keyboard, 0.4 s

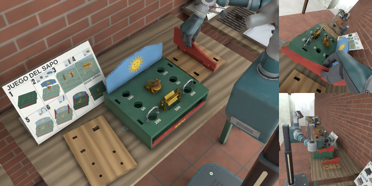R 231 937 1084, 0 100 0, -73 0 -68, 4, tips 15 35 124, 23 54 125, 8 54 126, -10 40 59, -20 38 54. Base. Camera 1152, -1 77 64, 100 1 0

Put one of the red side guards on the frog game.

> a44 f9 s64 x4
